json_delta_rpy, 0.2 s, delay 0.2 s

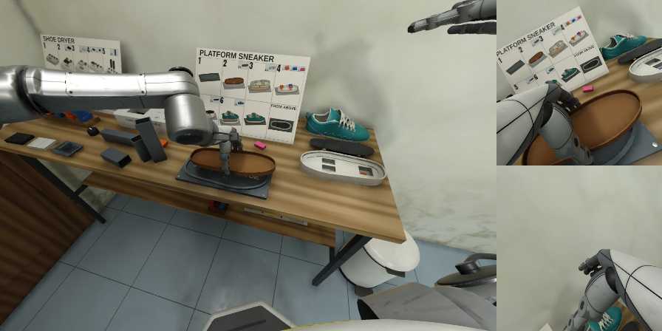R 475 -455 417, 93 22 -30, 24 -97 4, 104, tips 9 -10 133, 25 112 135, 7 113 135, -11 113 131. L 543 -69 75, -7 -16 -98, -91 42 0, 85, tips 10 -1 134, 26 -103 136, 7 -103 136, -11 -104 132. Base. Camera 132 -20 484, 67 -16 -73, -23 -97 0

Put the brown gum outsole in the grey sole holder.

{"left": {"position": {"x": 1.0, "y": 1.3, "z": -0.4}, "grip": 0.67, "ring": {"ring_x": 0.0, "ring_y": 2.1, "ring_z": -0.1}}}
